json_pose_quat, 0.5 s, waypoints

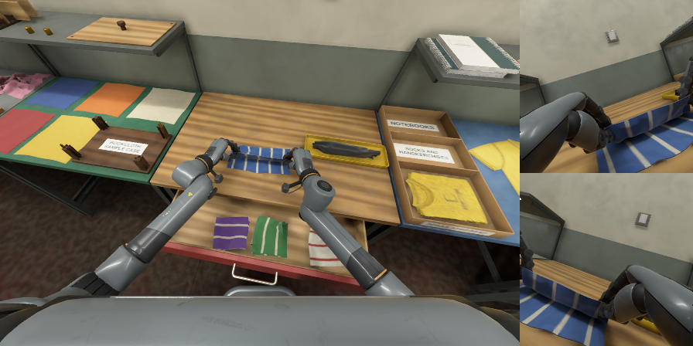R 587 -103 829, 57 34 -75, 82 -14 55, 0, tips 15 40 124, 24 53 126, 6 51 125, -14 43 56. L 619 92 829, 42 -50 -76, -82 15 -55, 0, tips 16 -42 123, 24 -55 124, 6 -51 124, -14 -42 56. Base. Head 0 55. Camera 122 0 1405, 57 0 -82, 0 -100 0
{"right": {"position": [0.587, -0.103, 0.829], "rotation": [0.081, 0.674, 0.650, 0.342], "gripper": 0.000, "thumb": [0.015, 0.040, 0.124], "index": [0.024, 0.053, 0.126], "middle": [0.006, 0.051, 0.125], "ring": [-0.014, 0.043, 0.056]}, "left": {"position": [0.619, 0.092, 0.829], "rotation": [0.025, -0.554, 0.756, -0.347], "gripper": 0.000, "thumb": [0.016, -0.042, 0.123], "index": [0.024, -0.055, 0.124], "middle": [0.006, -0.051, 0.124], "ring": [-0.014, -0.042, 0.056]}, "base": [0.000, 0.000, 0.000], "head": [-0.001, 0.959]}

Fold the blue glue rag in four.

{"right": {"position": [0.571, -0.102, 0.814], "rotation": [0.113, 0.659, 0.648, 0.364], "thumb": [0.019, 0.063, 0.115], "index": [0.023, 0.040, 0.121], "middle": [0.006, 0.040, 0.119], "ring": [-0.013, 0.043, 0.056]}, "left": {"position": [0.603, 0.095, 0.814], "rotation": [0.051, -0.540, 0.752, -0.375], "thumb": [0.019, -0.059, 0.116], "index": [0.023, -0.045, 0.120], "middle": [0.006, -0.044, 0.120], "ring": [-0.013, -0.043, 0.056]}}
